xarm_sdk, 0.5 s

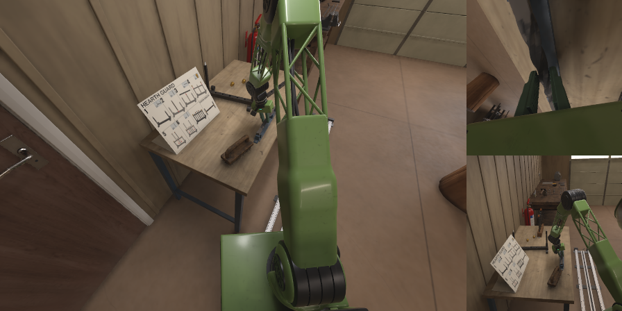R 827 -56 775, -6 -32 -95, 49 82 -30, 20. Base. Camera 16 191 1487, 62 -4 -78, -6 -100 0
arm.set_servo_cartesian([826.5, -55.7, 774.6, -162.2, 6.1, 151.2])
arm.set_gripper_position(167)
base.move(0.0, 0.0, 0.0)

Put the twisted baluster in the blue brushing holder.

arm.set_servo_cartesian([826.8, -55.3, 768.2, -178.0, 6.2, 149.5])
arm.set_gripper_position(0)
base.move(0.2, 0.1, 0.0)
